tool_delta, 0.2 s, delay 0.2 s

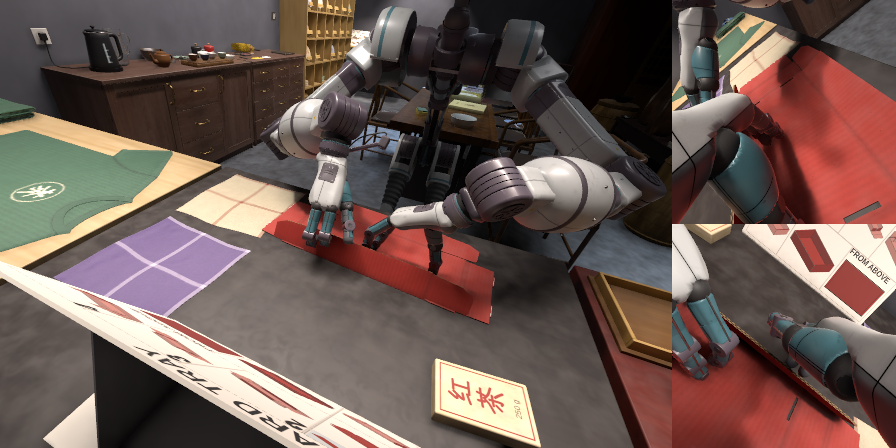R 23 409 575, 4 99 13, -32 13 -94, 0, tips 83 118 98, 33 101 130, 7 105 137. L 188 431 518, -4 100 -1, 89 3 -45, 119, tips 22 14 151, 30 -128 154, 5 -130 154. Base. Camera 1271, 5 56 83, 100 -10 0

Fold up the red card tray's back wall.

R499513502501500500500t500500500i500498501m500500500 L501502517497502499489t504495501i500499500m498507502
